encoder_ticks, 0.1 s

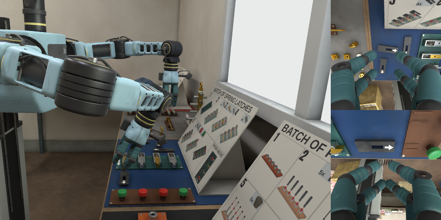R joints 84 46 -100 111 -74 88 -27, 328 -148 78, -45 3 -89, 0 -100 -3, 12, tips 19 -17 131, 19 12 131, -19 6 131, -19 -7 131. L joints 98 44 -93 94 -84 92 -41, 507 195 190, 0 0 -100, 0 -100 0, 30, tips 18 23 131, 19 -23 131, -19 -23 131, -19 23 131. Torso joints 665. Base. Camera 371 -888 419, 11 97 -24, 99 -10 4
2999,2574,913,3308,1202,3051,1735,12,19,-17,131,19,12,131,-19,6,131,-19,-7,131,3163,2553,985,3113,1090,3089,1584,30,18,23,131,19,-23,131,-19,-23,131,-19,23,131,665,0,0,2048

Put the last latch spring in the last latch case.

3015,2494,921,3355,1154,2970,1856,0,19,-14,130,19,7,130,-19,3,129,-19,-4,129,3162,2554,985,3113,1089,3088,1584,30,18,23,131,19,-23,131,-19,-24,131,-19,23,132,665,0,0,2048
